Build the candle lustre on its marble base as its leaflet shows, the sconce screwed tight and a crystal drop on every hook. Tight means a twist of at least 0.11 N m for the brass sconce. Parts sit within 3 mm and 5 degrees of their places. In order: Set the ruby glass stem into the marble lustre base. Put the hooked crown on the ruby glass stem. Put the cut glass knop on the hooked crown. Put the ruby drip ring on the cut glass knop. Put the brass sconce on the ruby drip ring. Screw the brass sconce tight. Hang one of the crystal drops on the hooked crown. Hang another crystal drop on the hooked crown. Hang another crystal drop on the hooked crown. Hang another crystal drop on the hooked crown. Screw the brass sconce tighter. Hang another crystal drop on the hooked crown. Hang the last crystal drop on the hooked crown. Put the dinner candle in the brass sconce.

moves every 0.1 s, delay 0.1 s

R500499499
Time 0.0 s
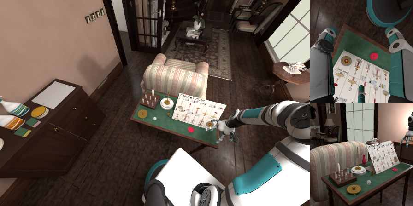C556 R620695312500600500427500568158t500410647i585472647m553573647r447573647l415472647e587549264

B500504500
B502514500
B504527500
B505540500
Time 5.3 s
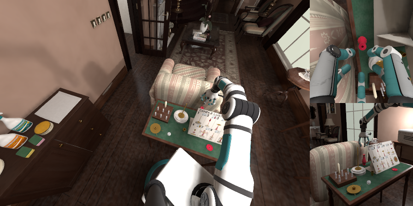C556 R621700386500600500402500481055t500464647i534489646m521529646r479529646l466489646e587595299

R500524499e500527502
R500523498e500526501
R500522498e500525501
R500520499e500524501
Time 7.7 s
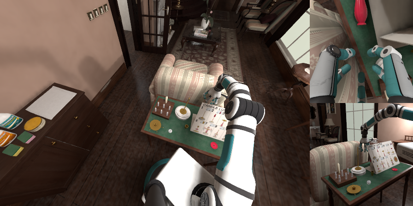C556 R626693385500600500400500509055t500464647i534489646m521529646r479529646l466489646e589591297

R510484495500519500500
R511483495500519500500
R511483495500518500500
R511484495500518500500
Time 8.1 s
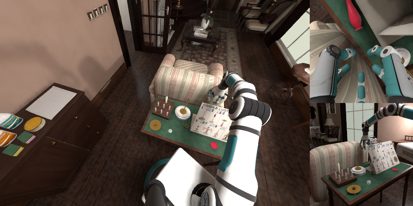C556 R630687384500600500406500533055t500464647i534489646m521529646r479529646l466489646e590589296

R511484495500519500500
R510483495500519500500
R510483495500518500500
R511484495500518500500
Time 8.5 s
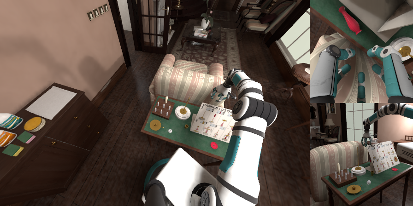C556 R634680382500600500419500559055t500464647i534489646m521529646r479529646l466489646e592587294

R510485495500517500500
R508487496500515500500
R505492497500509500500
hold
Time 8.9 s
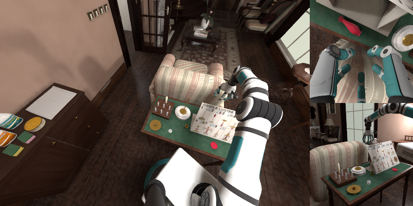C556 R639674381500600500436500577055t500464647i534489646m521529646r479529646l466489646e593586293

hold
hold
Rt500480501i512496501m503504500r504495501l495498500
Ri512496502r505493500
Rt500480500i512496501r508488495
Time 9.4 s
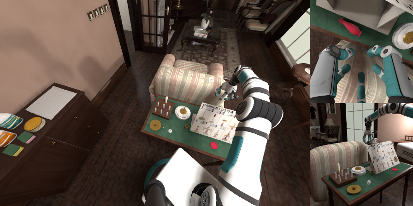C556 R639673381500600500438500579059t500460647i536488647m521530646r479528647l465489646e594586292

Rt500487499i512496500r508488494
Rt500492499i511496499r508489493
Ri511496499r508490493
Ri509497499r508490492
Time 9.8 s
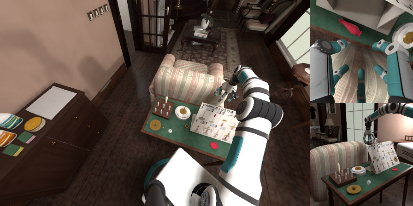C556 R639673381500600500438500579065t500438647i551483648m524533646r489515641l462487646e594586292

Rr507490492
Rr507491491
Rr506491491
Rr506492490
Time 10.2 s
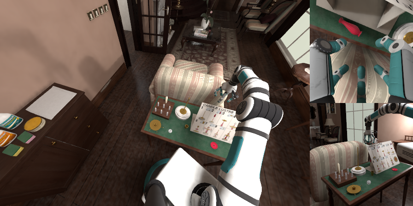C556 R639673381500600500438500579056t500437647i560480647m524533646r498503632l462487646e594586292

Rr506492490
Rr504495499
Rr505493489
Rr505493489
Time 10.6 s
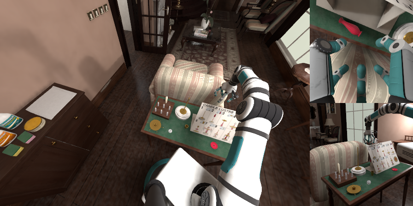C556 R639673381500600500438500579058t500437647i560480647m524533646r505494622l462487646e594586292

Rr505493488
Rr504494488
Rr504495488
Rr503496489
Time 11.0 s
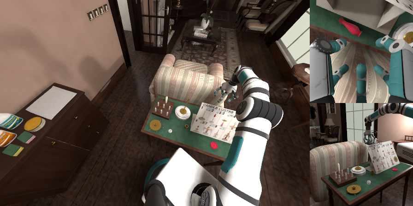C556 R639673381500600500438500579065t500437647i560480647m524533646r510486609l462487646e594586292

Rr501498491
Rr500499493
Rr500500495
Rr500501496
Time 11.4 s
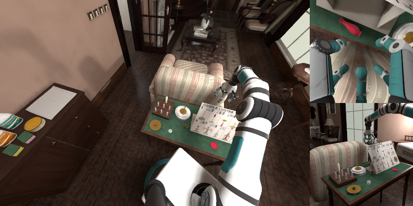C556 R639673381500600500438500579067t500437647i560480647m524533646r513482597l462487646e594586292

hold
hold
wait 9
R503507495500494500500
R506515491500488500500
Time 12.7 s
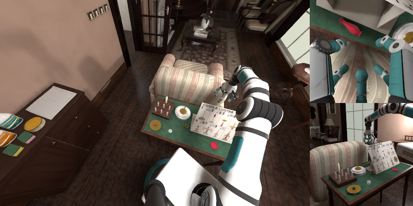C556 R639674381500600500437500578067t500437647i560480647m524533646r513483593l462487646e594586292

R507520489500485500500
R508521489501483500500
R508523488500483500500
R508523488500483500500
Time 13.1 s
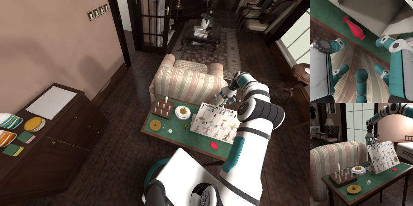C556 R643684376500600500419500559067t500437647i560480647m524533646r513483593l462487646e596588292

R508522489500483499500
R508522488500483499500
R508522488501483500500
R509522488501483500500
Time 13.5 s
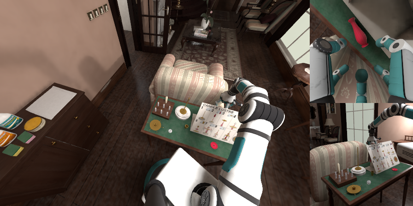C556 R646694372500600500408500539067t500437647i560480647m524533646r513483593l462487646e598589292

R509522489500484500500
R508522489500484500500
R508522489500483500500
R508521489500483500500
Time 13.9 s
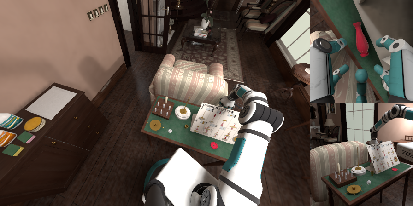C556 R650705368500600500401500511067t500437647i560480647m524533646r513483593l462487646e602594291

R507520489500485500500
R506516491501488500500
R503508494501493500500
R501502497
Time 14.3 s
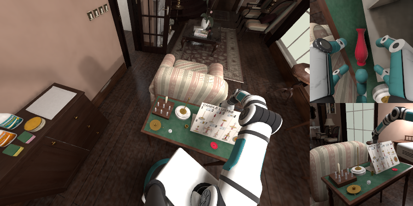C556 R653712364499600500400499493067t500437647i560480647m524533646r513483593l462487646e604597291

hold
hold
R500508499
R500517499
R500521499
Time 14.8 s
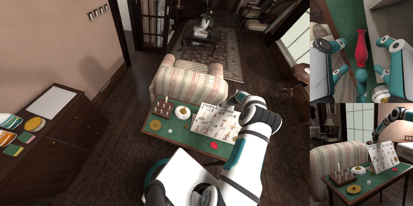C556 R653714365500600500400500493067t500437647i560480647m524533646r513483593l462487646e604599291

R500520500
R499520499
R500519499
R500518499
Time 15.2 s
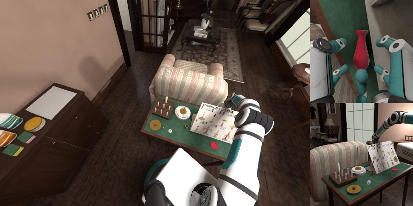C556 R653723365500600500400500493067t500437647i560480647m524533646r513483593l462487646e605606292

R500516499
R500513498
R500508498
R500503499
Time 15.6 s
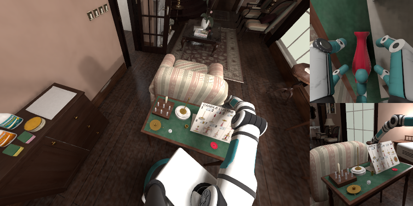C556 R653731365500600500400500493067t500437647i560480647m524533646r513483593l462487646e605613293

hold
hold
hold
Rm496494501l507503501
hold
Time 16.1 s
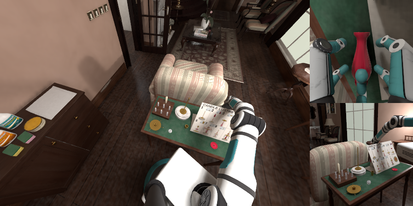C556 R653732365500600500400500493067t500437647i560480647m524533647r513483593l462487647e605614293

Rm495493500l508503500
Rm495494499l507502499
hold
hold
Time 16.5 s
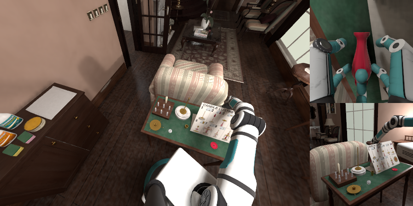C556 R653732365500600500400500493060t500437647i560480647m518525647r513483593l471491647e605614293

Rm498497500l502501500
Rm497495499l504501499
Rm496494499l505502499
Rm496494498l506502499
Rm495493497
Rm495493496l507503498
Rm495494496l507503497
hold
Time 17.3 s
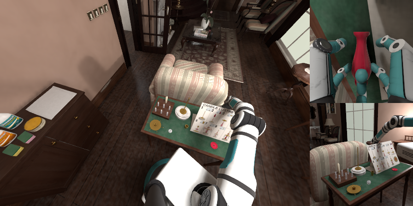C556 R653732365500600500400500493059t500437647i560480647m518522647r513483593l473490648e605614293

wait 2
Rm494495500l506503499
Rm494496501l508505499
Rm493497501
Rm491495498l510506497
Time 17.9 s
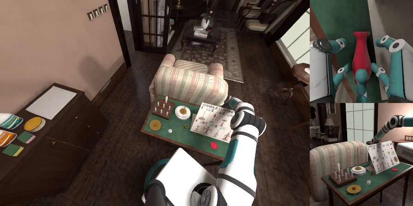C556 R653732365500600500400500493059t500437647i560480647m518523649r513483593l473491648e605614293

Rm488491495l513507494
hold
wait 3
R499497498
R499493498
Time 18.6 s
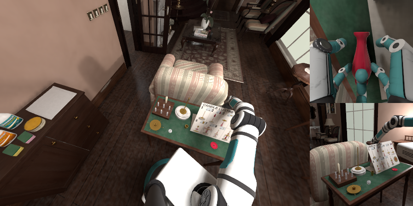C556 R653731365500600500400500493059t500437647i560480647m517523649r513483593l474492649e605614293

R500488499
R500482499
R500477499
R500472499
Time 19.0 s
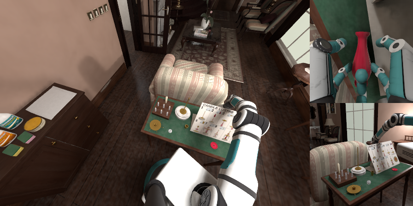C556 R653727364500600500400500493060t500437647i560480647m517524650r513483593l474491649e605610293

R500473499
R500478498
R500487499
hold
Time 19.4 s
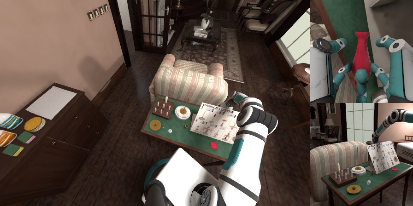C556 R653717365500600500400500493060t500437647i560480647m517524650r513483593l474491649e604602292

hold
hold
R500486498
R500473498
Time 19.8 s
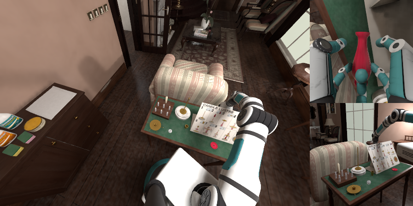C556 R653717365500600500400500493060t500437647i560480647m517524650r513483593l474491649e604601291

R500459499
R499453498
R500448499
R500449498
